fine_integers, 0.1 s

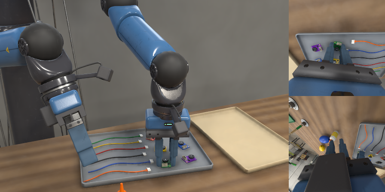R 586 -150 113, 50 6 -87, -81 39 -44, 17. L 590 51 16, 0 0 -100, -64 -77 0, 21. Base. Camera 1019 -391 455, -69 60 -41, 66 75 1
58629,-15044,11276,-14865,22028,-3225,1744,59031,5130,1591,-29573,10600,7,2123,0,0,0

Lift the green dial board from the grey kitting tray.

58663,-15042,11281,-14868,22032,-3222,1744,59004,5167,1512,-29568,10594,15,0,13,-7,0
